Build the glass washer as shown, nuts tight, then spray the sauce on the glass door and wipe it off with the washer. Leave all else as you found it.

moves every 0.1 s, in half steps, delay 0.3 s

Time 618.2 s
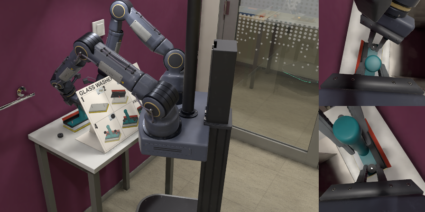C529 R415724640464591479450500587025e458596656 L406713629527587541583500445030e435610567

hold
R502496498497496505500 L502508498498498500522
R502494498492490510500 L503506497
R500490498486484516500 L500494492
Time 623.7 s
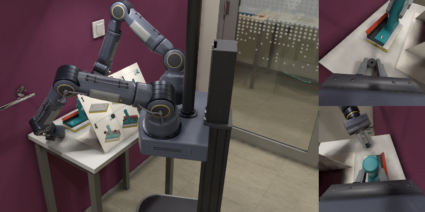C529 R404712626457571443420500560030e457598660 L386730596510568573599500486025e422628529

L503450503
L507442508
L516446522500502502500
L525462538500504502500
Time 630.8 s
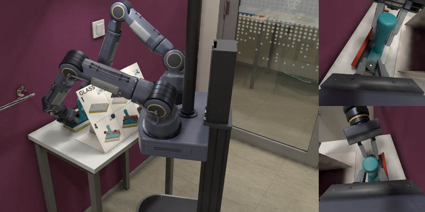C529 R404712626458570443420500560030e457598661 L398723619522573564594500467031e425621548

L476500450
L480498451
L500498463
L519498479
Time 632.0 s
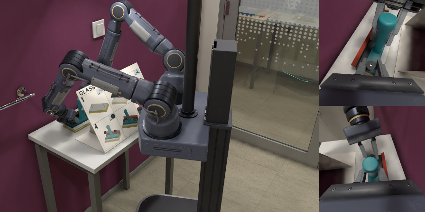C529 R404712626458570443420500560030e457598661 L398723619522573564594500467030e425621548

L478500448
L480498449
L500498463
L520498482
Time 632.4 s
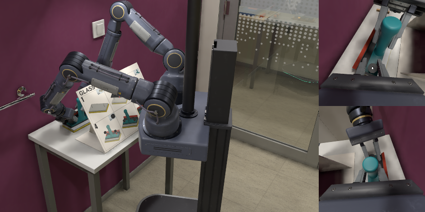C529 R403712626457570443421500561030e457598661 L396723620524573564594499466031e424623549

L529498510
L524498534
L526498550
L524498550
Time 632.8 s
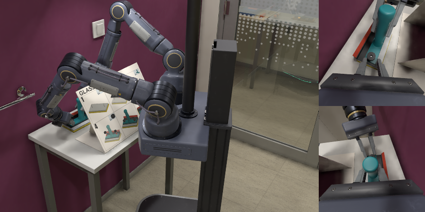C529 R403712626457570443421500561030e457598661 L394723612523573564594500466030e424622544

L505498536
L484498517
L474500486
L479500465
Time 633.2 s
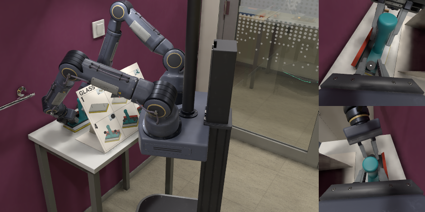C529 R404712626458570443420500560030e457598661 L398723619522573564594500467030e425621548

L478500450
L480498451
L500498463
L521498480
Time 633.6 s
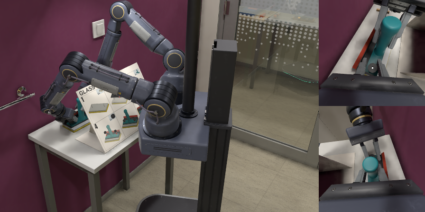C529 R403712626457570443421500561030e457598661 L395723619524573564594499466031e424623549

L529498510
R506508501502500498500 L526498534
L527500549
L525504546498502498500
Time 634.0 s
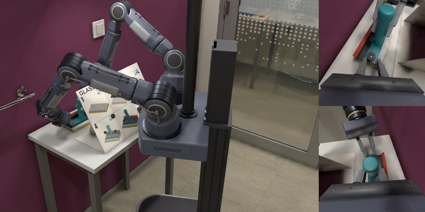C529 R403712626457570443420500561030e457598661 L395723611523573564594500467030e424622544

L520502531
hold
hold
hold
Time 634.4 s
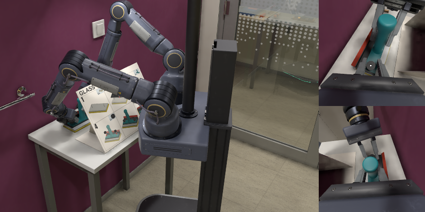C529 R404712626458570443420500560030e457598661 L398723619522573564595501467031e425621548

L489500504
L476500505
L474500488
L479500465
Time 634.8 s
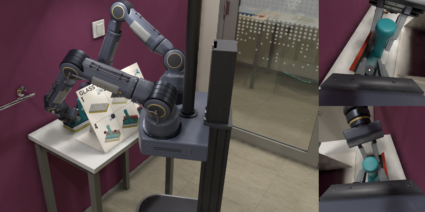C529 R404712626458570443420500560030e457598661 L399723621523573564594500467030e425621549

L478500450
L480498451
L501498465
L519498479
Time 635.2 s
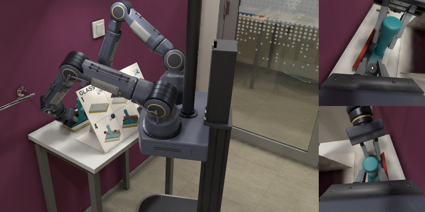C529 R403712626457570444421500561030e457598661 L395723619524573564594499466031e424623549

L529498510
L526498534
L526498550
L525502548
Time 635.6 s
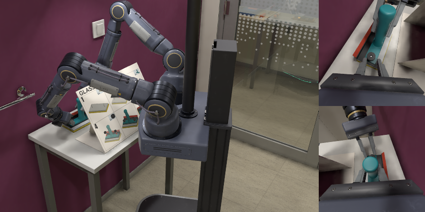C529 R403712626457570443421500561030e457598661 L394723611523573564594500467030e424622544

L509502537
L488502520
L476500489
L479498465
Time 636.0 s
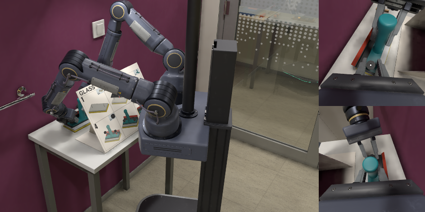C529 R404712626458570443420500560030e458598661 L397723619522573564595501467031e425621548

L478498450
R506508501 L480500449
L498498461
L519496479
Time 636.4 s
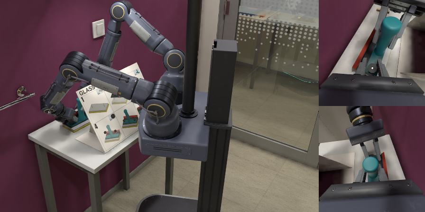C529 R403712626457570444421500561030e457598660 L395723619524573564594499466031e424623549

L529498510
L526500534
L526500552
L529500557
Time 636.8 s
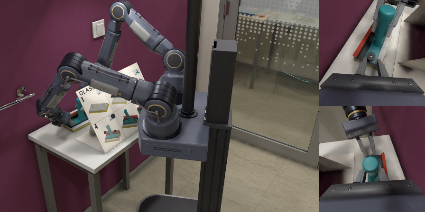C529 R403712626457570443421500561030e457598661 L394723611523573564594500467030e424622544

L510506539
L490502520
L477502491
L479498465
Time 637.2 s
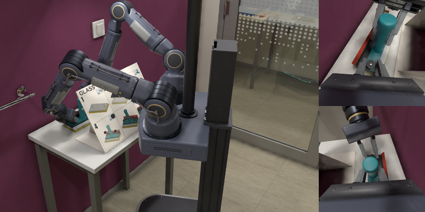C529 R404712626458571444420500560030e458598661 L397723619522574564595501468031e425621548

L478498450
L484498452
L504498464
L523498480
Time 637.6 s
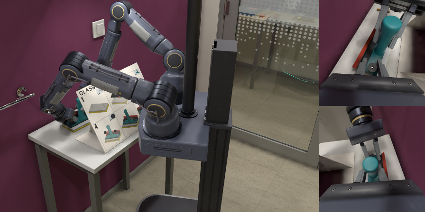C529 R403712626457570444421500561030e457598660 L395723620524573564594499466030e424623549

L529498510
L525498536
L526498552
L528502559
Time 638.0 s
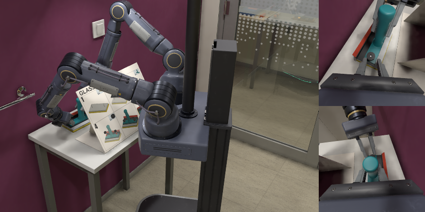C529 R403712626457570443420500561030e457598661 L394723611523573564594500467030e424621544

L513508544
R497508495 L491504523
L479500492
L481498465
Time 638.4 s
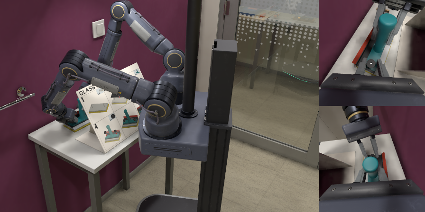C529 R404712626457571444420500560030e458598661 L397723619521574564595501468031e425621548

L478498448
L479500444
L502498464
L522498482
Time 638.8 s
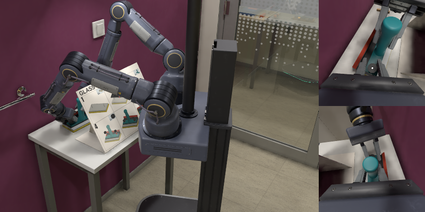C529 R403712626457570444421500561030e457598660 L395723619524573564594499466031e424623549

L530498512
L527498534
L528498553
L528502559
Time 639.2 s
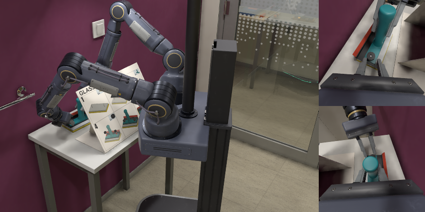C529 R403712626457570443420500561030e457598661 L394723611522573564594500467030e424622544

L517504555
L497506532
L481502492
L479498465
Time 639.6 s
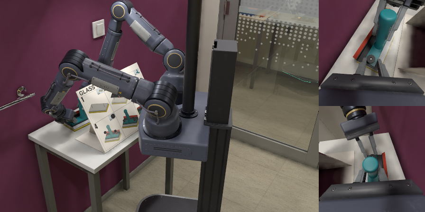C529 R405713627457571444421500561030e458598661 L396722617520574564595501469031e425620547

L480500449
L482500449
L504498464
L522496484
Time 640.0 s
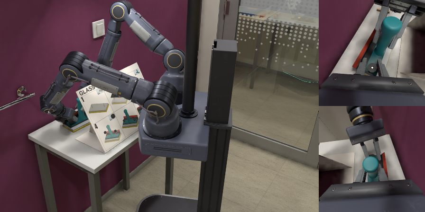C529 R403713626457570444421500561030e457598660 L395723619524573564594499466030e424623549

L521498515
L513500535
L508502530
hold
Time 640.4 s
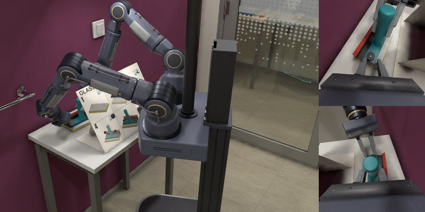C529 R403713626457570444421500561030e457598661 L394723611523573564594500467030e424622544

hold
hold
L500498510509462498504e501490474
L497498516515432497470
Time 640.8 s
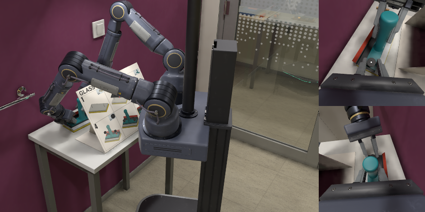C529 R404713626457570443420500560030e457598661 L395723616523573564594500467030e424622547

L497498503511448498500
L500498498502480500500
L500498500
L504500501500500500500
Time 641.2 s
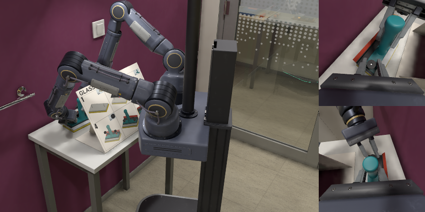C529 R404713626457570443420500560030e457598661 L395723618512570570599500484030e424621541

hold
L504500501500504500500
L504498501502524500500
L506498501502548500500
